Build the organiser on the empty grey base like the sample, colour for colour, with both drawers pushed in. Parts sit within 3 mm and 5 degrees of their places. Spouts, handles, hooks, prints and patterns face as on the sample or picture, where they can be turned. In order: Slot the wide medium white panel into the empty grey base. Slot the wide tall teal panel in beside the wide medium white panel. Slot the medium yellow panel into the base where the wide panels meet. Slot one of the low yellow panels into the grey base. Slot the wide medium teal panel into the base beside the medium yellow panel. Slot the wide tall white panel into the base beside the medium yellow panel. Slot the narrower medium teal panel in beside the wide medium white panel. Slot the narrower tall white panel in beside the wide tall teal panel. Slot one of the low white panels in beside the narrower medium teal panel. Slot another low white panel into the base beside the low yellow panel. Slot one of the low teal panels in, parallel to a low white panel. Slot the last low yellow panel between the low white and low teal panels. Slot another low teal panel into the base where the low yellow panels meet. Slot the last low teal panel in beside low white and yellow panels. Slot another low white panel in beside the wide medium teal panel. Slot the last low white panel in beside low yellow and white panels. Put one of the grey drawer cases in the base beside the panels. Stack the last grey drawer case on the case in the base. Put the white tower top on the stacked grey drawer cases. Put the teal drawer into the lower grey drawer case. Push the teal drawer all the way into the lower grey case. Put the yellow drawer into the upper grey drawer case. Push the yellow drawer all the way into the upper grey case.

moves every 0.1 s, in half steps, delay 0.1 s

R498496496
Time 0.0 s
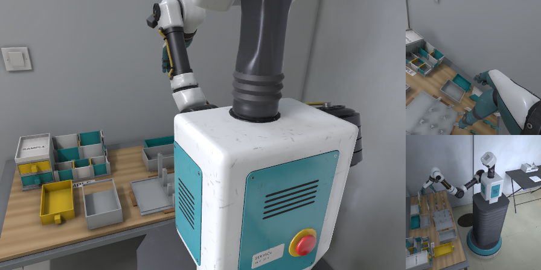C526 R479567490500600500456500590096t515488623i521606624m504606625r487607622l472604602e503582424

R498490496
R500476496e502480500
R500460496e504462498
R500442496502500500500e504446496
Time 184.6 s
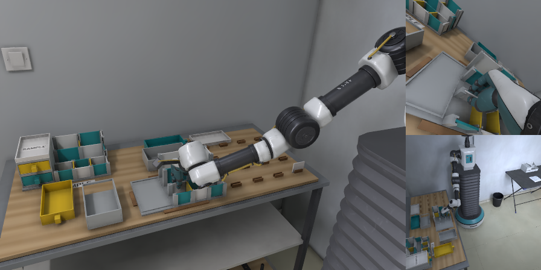C526 R485659468497600509467491594000t515539624i524552626m506554625r490543556l478542551e572590444

hold
Rt501507498i499496499m500497499
Rt500499500i500499500m500499500
Rt500498500i500502500m500502500
Rt500496500i500504500m500504500
R502496500t500492500i500511499m500508499r500499502l500499501
Rt500493500r500496504l501498505
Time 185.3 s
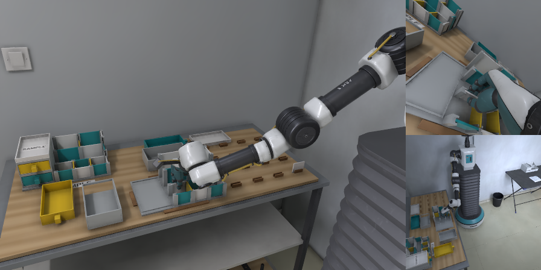C526 R485659468497600509467491594004t515536624i524555626m506556626r490543556l478542551e572590444

Rt500497500i500506499r500499505l500499503
Ri500501500r500499503l501498505
R504482500r500501504l501499504
R504460500
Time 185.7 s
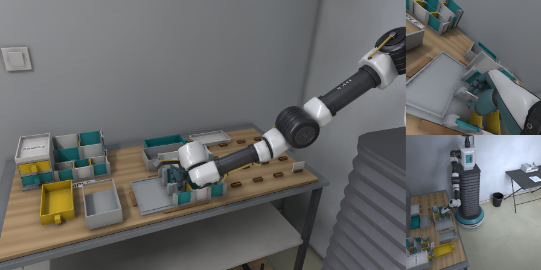C526 R485659468497600509467491594017t515531624i524563625m506563625r490541561l478540555e572590444

R506436500r500501503
R514424503r500500502l500500501
R529426508l500500501
R549440514500500498500r500499501
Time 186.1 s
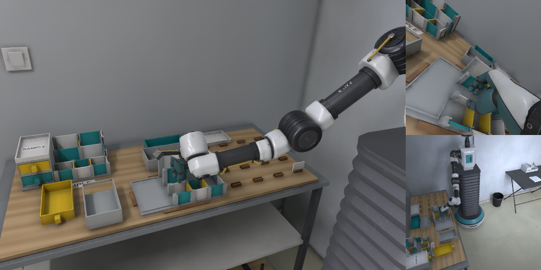C526 R486650468497600509467491594017t515531624i524563625m506563625r490542564l479539559e576595447

R573458519r500499501
R594472527500500496500
R608486534500500496500
R613498539500500494500
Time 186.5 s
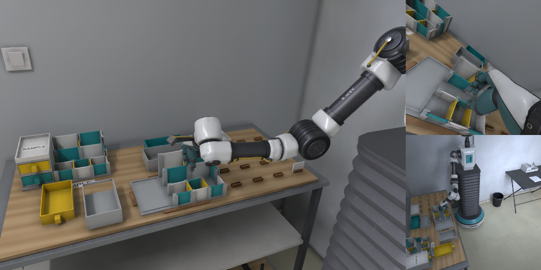C526 R498641472498600509467491594017t515531624i524563625m506563625r490540565l478539559e587605453

R614508537500500494500
R612514536503500492500
R613516539503500492500
R611518538501500492500
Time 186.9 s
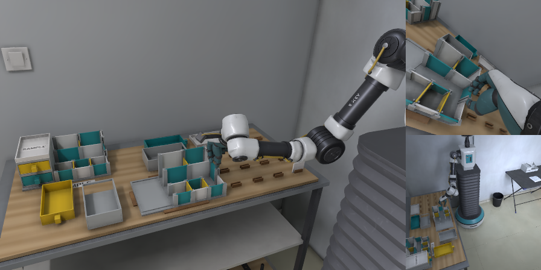C526 R520642479502600509466492594017t515531624i524563625m506563625r490540566l479539559e605614464

R611518538501498490500
R609518538501498488500
R609516538503498488500
R609514538503500488500
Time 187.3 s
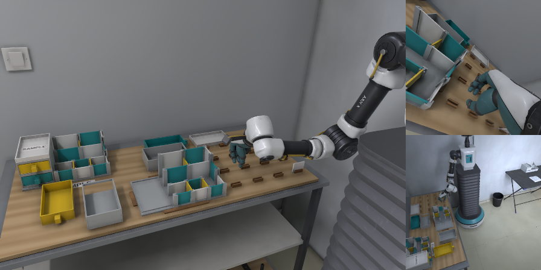C526 R541646487508599510465493593017t515531624i524563625m506563625r490540566l479539559e623617477

R609512538501500488500
R609512540501500486500
R607510540501498486500
R609510540503498484500
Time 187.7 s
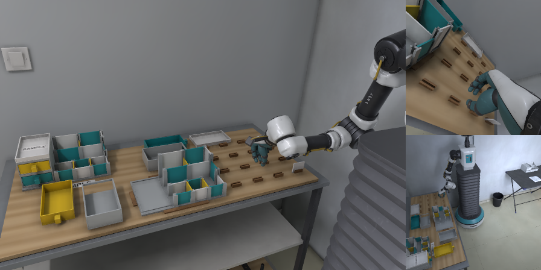C526 R563649495515598511464495593017t515531624i524563625m506563625r490540566l479539559e641612492

R609510542503498484500
R609510542503498484500
R603510540501498484500
R597510537501498482500
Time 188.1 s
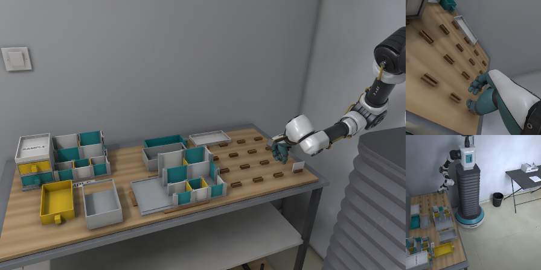C526 R584652504524596513462497593017t515531624i524563625m506563625r490540566l479539559e656599507

R580512530501498484500
R557516520501498488500
R531514510
R514506503
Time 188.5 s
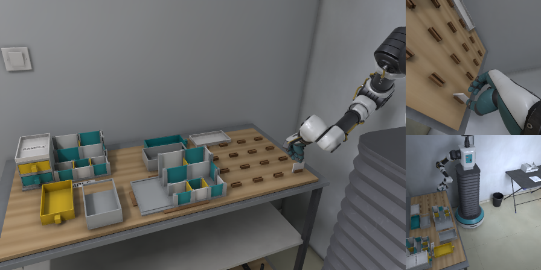C526 R601654511533593514461500592017t515531624i524563625m506563625r490540566l479539559e663586517

hold
hold
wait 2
R498498496
R494498494
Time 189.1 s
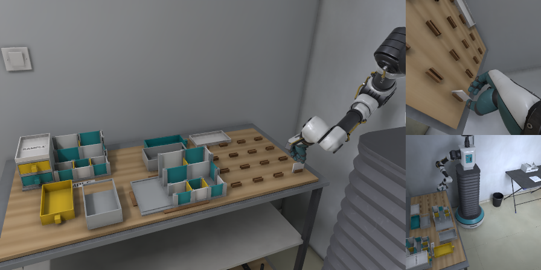C526 R603655512534593514461501592017t515531624i524563625m506563625r490540566l479539559e664585518

hold
hold
hold
R498514498502500498500
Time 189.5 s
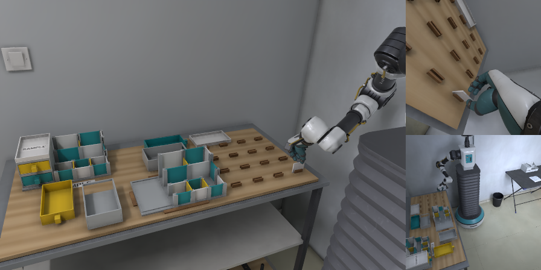C526 R602655511534593514460500592017t515531624i524563625m506563625r490540566l479539559e664586517

R496526498t500505500i500495500m500496500
R496532498
R498526498i500495500m500496500
R500516498t500504500i500494500m500496500
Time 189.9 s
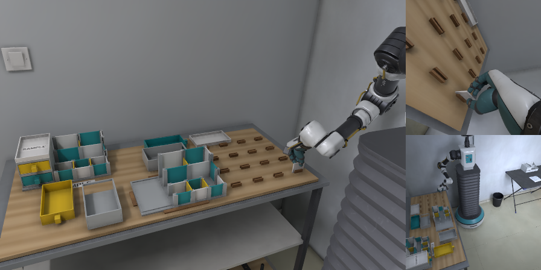C526 R602659511535592515461500592010t515534624i524559626m506560625r490540566l479539559e665590512

Rt500504500i500495500m500496500
Rt500504500i500494500m500496500
R498498498t500501500i500498499m500495500
Rt500499500i499499499m500495500
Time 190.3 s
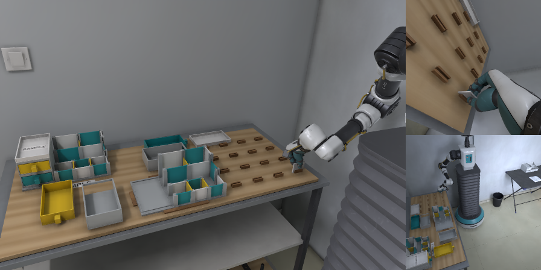C526 R602662511535593515461500592002t515538625i524554626m506555625r490540566l479539559e666592510

Rt501504499i499496499m500500499
Rt501511496i499494498m499499498r500500499l500500499
Rt502517494i498492497m499497497r500500497l501500497
Ri498491497m499494497
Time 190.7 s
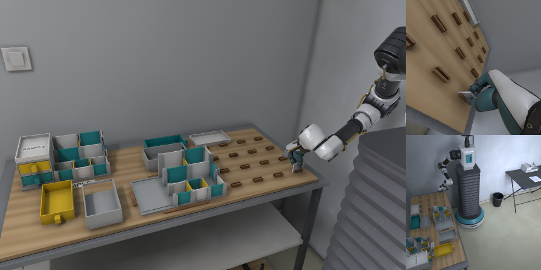C526 R602662511535593515461500592001t515538625i524553626m506554625r490540565l478539559e666592510

R500486496r500500497
R500466496r500500497l501500498
R498452498l500500498
R494448498m500495498r500500497l500500498
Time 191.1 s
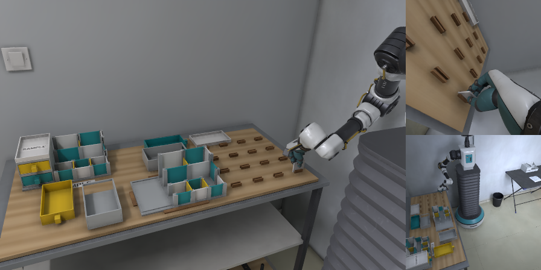C526 R602659511535593515461500592000t515539624i525553626m506554624r490540562l479539556e666590512

R480458501r500500497l500500498
R460476505
R431492509m500494497r500501498l500501498
R405500509502500500500
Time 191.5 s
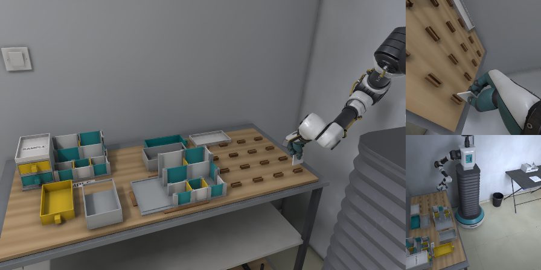C526 R599652512535593515460500592000t515539624i525552626m506554625r491540558l479539553e658583521

R387502504
R382500497r499501499l500501499
R382496491502500502500
R383492483
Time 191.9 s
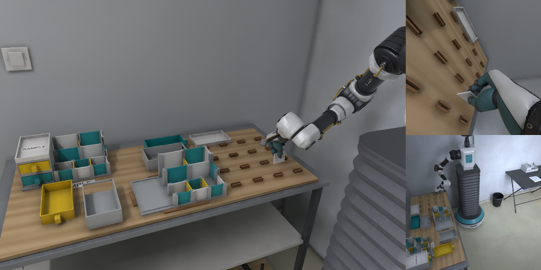C526 R579653514535592515461500592000t515539624i525552626m507554625r490541557l479541552e644593517

R386486475r500501499l500501499
R388478468
R391472460502498500500
R395466452504500500500
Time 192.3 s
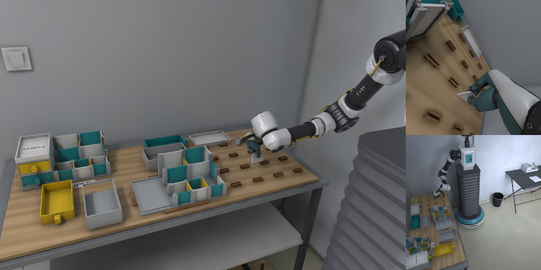C526 R557650510534593516461499592000t515539624i525552626m507554625r490542556l478542551e628606502

R398462446504500502500
R402458441
R408456437
R411456431
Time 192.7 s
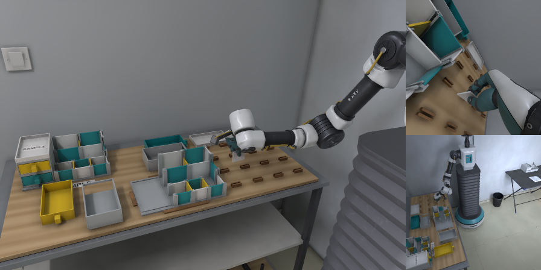C526 R537644501534592517461497592000t515539624i525552626m507554625r490542556l478542551e609611483

R415458430502500502500
R419466426
R431478431
R446494442
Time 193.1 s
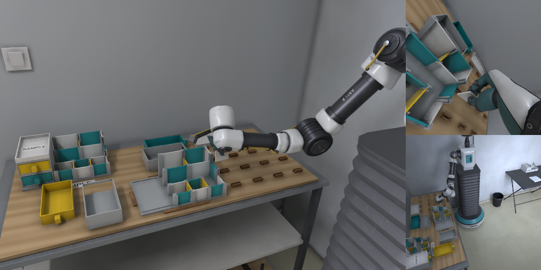C526 R520637487534592518461496592000t515539624i525552626m507554625r490542556l478542551e592608464

R465510459
R482522477
R495522488
R500512496
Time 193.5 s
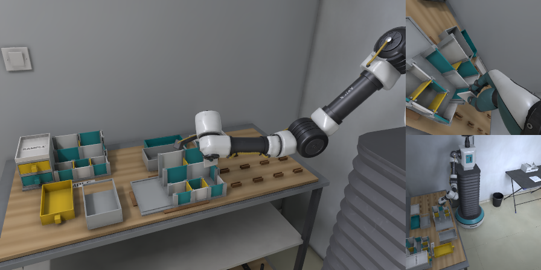C526 R511638478534592518461496592000t515539624i525552626m507554625r490542556l478542551e584603455

R502502498
hold
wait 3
R506494500502500500500
hold
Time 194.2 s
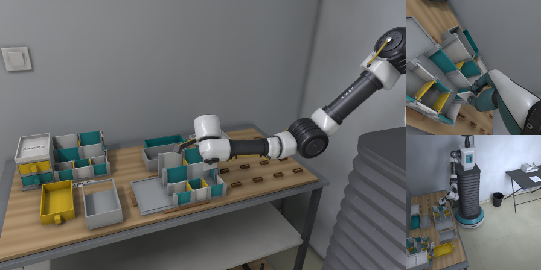C526 R511640478533593518461496592000t515539624i525552626m507554625r490542556l478542551e584603454

R506496500
hold
hold
Rt503514495m499493496r500501500
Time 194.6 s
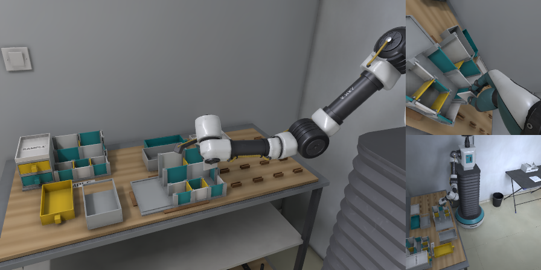C526 R511640478533592519461496592000t515539624i525552626m507554625r490542556l478542551e585603454

R502496500502502502500
R500498500506506504500
R500502500510510505500
R500504500510512505500
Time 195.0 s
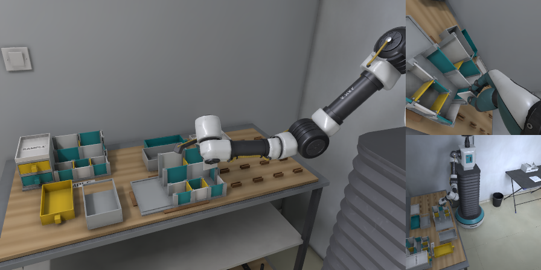C526 R511640478533592520462494592000t515539624i525552626m506554625r490543556l478542551e585603454

R502508500508510505500
R502510500
R502510500
R502506500
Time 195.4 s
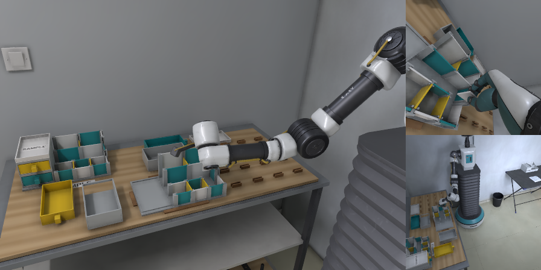C526 R511642479531592522468488594000t515539624i525552626m506554625r490543556l478542551e584603452

R502500498
hold
hold
R504508500498498500500
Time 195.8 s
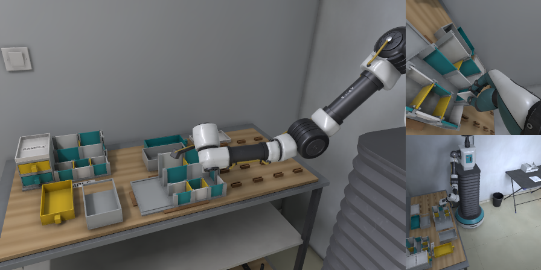C526 R511643479531592522468488594000t515539624i525552626m506554625r490543556l478542551e584603452

R504518500496498500500
R506524500496498500500
R504518498498498502500
R504514498
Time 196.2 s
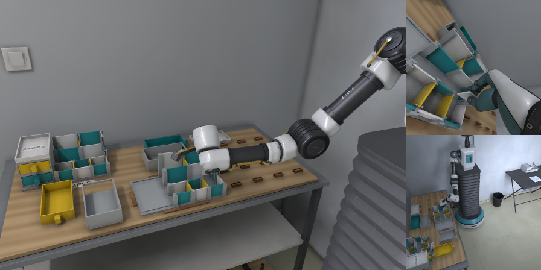C526 R511647479531593521467490594000t515539624i525552626m506554625r490543556l478542551e585603453

R502510498
hold
hold
hold
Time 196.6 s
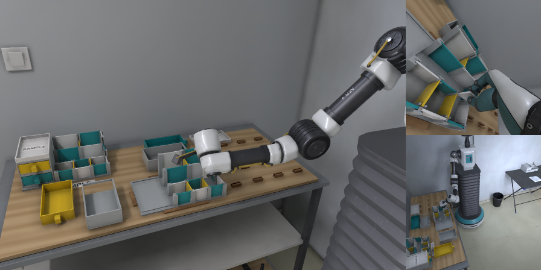C526 R511649479531593521467490594000t515539624i525552626m506554625r490543556l478542551e585603453

R504512498
R504528498
R504540498
R502540498
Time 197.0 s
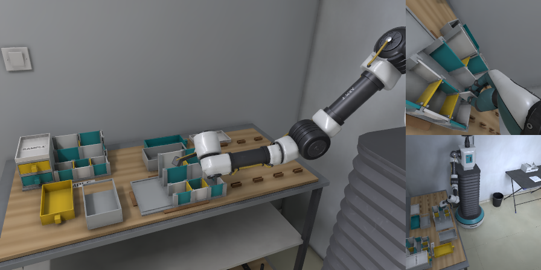C526 R511652479531593521467490594000t515539624i525552626m506554625r490543556l478542551e585604452

R502532496i497491496
R502520496
R502508496
hold
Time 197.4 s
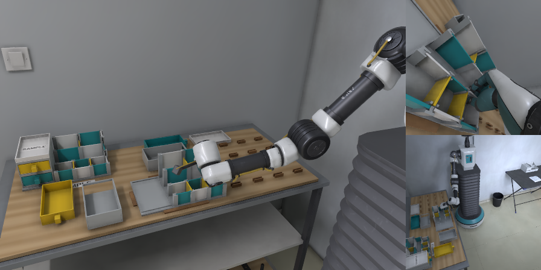C526 R511659479531593521467490594000t515539624i525552626m506554625r490543556l478542551e584603451

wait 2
R502496498t501507498i498496499m500497499
Rt501500500i500499500m500499500
Rt500498500i500502500m500502500
Rt500496500i500504500m500504500
Rt500493500i499507499m500508500r500499502l500499501
